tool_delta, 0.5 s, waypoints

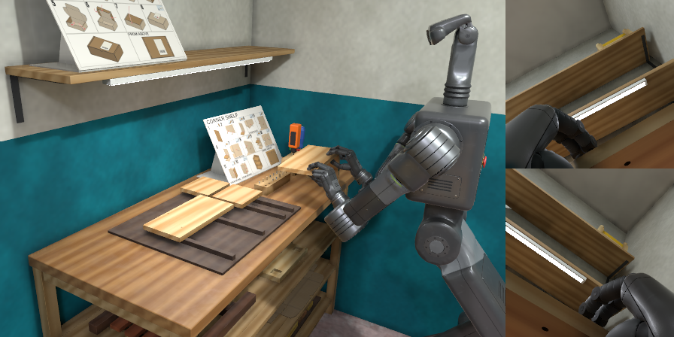R 335 543 1701, -90 -3 43, 2 -100 -3, 9, tips 15 34 123, 27 58 123, 7 58 124, -10 43 55, -22 42 51. L 238 552 1533, -74 -2 67, -1 100 2, 9, tips 15 -35 123, 23 -60 124, 6 -58 124, -10 -43 56, -22 -42 51. Base. Camera 689, 1 34 94, 100 -3 0

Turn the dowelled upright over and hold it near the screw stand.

R501494500502499499497t500499500i499501500m500501500r500500500l500500500 L500499500499500499491t507463480i500506498m499517493r500500500l500500500 B500500500
